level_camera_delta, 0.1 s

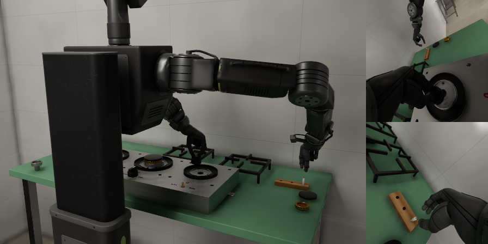R 436 437 1156, 0 100 0, 14 0 99, 18, tips 12 24 104, 20 55 105, 5 55 105, -8 34 56, -18 33 50. L 45 392 1174, 0 100 0, -99 0 -16, 7, tips 12 -28 104, 20 -47 106, 5 -48 105, -8 -36 47, -18 -35 42. Base. Camera 521, 0 22 97, 100 1 0

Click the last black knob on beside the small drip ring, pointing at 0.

R500500500t500500500i501499500m500500500r500500499l500500500 L480492447499527501493t502480492i498511496m499509496r500501501l500500500 B500500500
